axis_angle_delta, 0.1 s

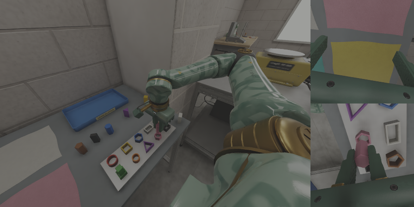R 374 -268 95, 0 0 -100, 100 6 0, 20. L 451 296 180, -1 0 -100, -99 12 1, 110. Base. Camera 183 -60 459, 55 -54 -63, -70 -71 0

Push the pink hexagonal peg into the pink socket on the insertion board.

right position: 0.1 -0.1 -0.3; gripper: 0.0
left position: 0.0 0.0 0.0
base: 0.0 0.0 0.0
